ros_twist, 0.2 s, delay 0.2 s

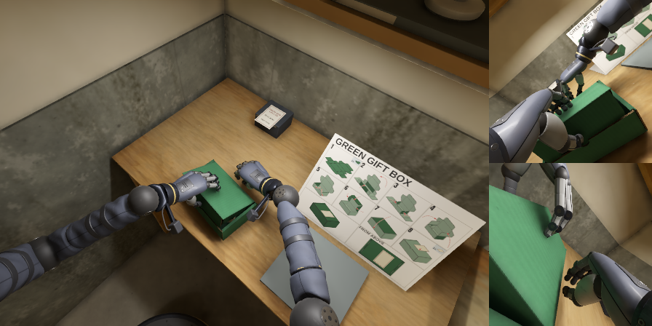R 682 -35 919, 28 35 -89, 34 83 44, 9, tips 15 35 124, 21 59 125, 4 59 125, -13 60 122, -28 62 109. L 556 31 963, 29 -15 -94, -84 43 -33, 58, tips 15 -13 125, 21 -86 125, 4 -87 125, -13 -85 122, -28 -87 109. Base. Camera 242 -206 1714, 53 20 -83, 40 -92 3

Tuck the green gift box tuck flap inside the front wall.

right_twist: {linear: {x: -0.012, y: -0.063, z: 0.097}, angular: {x: 0.08, y: -0.24, z: -0.28}}
right_gripper: {position: 0.010}
right_thumb: {thumb_x: 0.000, thumb_y: 0.000, thumb_z: 0.000}
right_index: {index_x: 0.000, index_y: 0.000, index_z: 0.000}
right_middle: {middle_x: 0.000, middle_y: 0.000, middle_z: 0.000}
right_ring: {ring_x: 0.000, ring_y: 0.000, ring_z: 0.000}
right_little: {little_x: 0.000, little_y: 0.000, little_z: 0.000}
left_twist: {linear: {x: -0.030, y: 0.013, z: -0.028}, angular: {x: 0.07, y: 0.17, z: 0.00}}
left_gripper: {position: 0.063}
left_thumb: {thumb_x: 0.002, thumb_y: 0.022, thumb_z: 0.000}
left_index: {index_x: -0.002, index_y: -0.015, index_z: 0.005}
left_middle: {middle_x: -0.001, middle_y: -0.005, middle_z: 0.003}
left_ring: {ring_x: 0.000, ring_y: -0.006, ring_z: 0.000}
left_little: {little_x: 0.000, little_y: -0.008, little_z: 0.000}
cmd_vel: {linear: {x: 0.000, y: 0.000}, angular: {z: 0.00}}
